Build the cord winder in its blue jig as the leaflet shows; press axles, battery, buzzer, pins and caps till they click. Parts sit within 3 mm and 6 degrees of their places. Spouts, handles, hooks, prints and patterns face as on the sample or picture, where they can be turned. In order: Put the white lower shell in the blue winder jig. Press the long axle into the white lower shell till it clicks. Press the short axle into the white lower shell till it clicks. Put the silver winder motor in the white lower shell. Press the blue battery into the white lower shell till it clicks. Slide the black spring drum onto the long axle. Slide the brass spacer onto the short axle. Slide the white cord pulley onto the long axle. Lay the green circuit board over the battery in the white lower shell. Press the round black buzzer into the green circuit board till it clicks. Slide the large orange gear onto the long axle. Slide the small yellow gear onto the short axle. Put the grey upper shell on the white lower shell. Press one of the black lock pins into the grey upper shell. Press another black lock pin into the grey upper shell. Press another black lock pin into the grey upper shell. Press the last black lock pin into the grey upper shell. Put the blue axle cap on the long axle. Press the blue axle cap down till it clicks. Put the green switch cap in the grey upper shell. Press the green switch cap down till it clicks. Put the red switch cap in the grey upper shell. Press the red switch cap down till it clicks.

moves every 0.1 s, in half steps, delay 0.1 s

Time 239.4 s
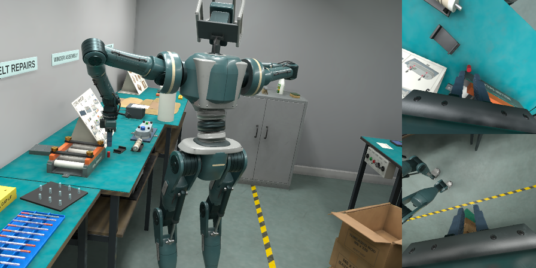C518 R555605742500600501508500600022e627548721 L410649629501600501530500405021e404539578

hold
hold
L500512502
L500526502
L500538502
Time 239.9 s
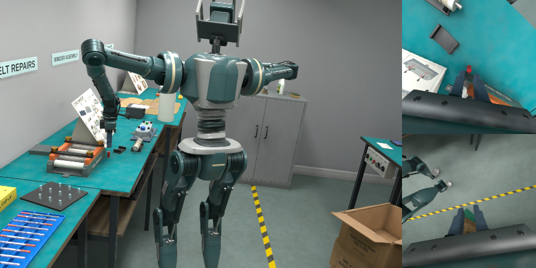C518 R555605742500600500508500600022e627548721 L410651629500600500530500405021e403540578

L500542502
L500536500
L500526500500502500500
L500514500
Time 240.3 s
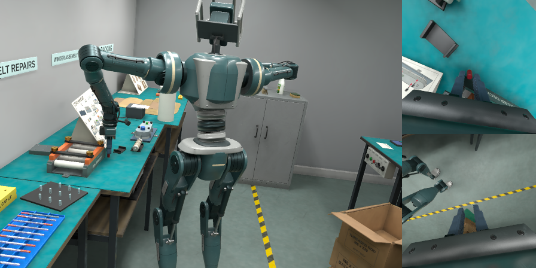C518 R555605742500600500508500600022e627548721 L410659630501600500530500405021e400545582

hold
hold
L500498500500500500488
hold
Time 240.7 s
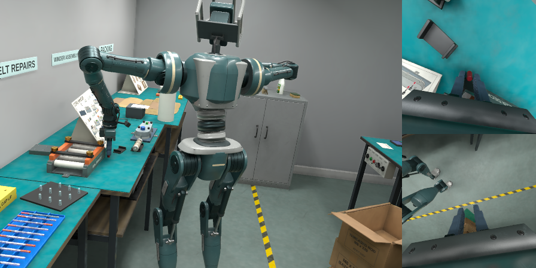C518 R555605742500600500508500600022e627548721 L410660630501600500529500404021e399547583

L500500500
L500500500500500500495
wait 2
L500476500500500500504
L500454500
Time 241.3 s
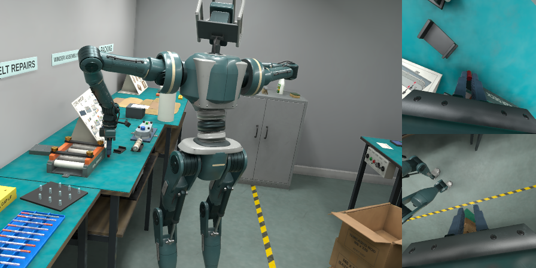C518 R555605742500600500508500600022e627548721 L410660630501600500529500404012e399546582

L501444502
L503446511
L509452539500502500500
L516462568500506500500
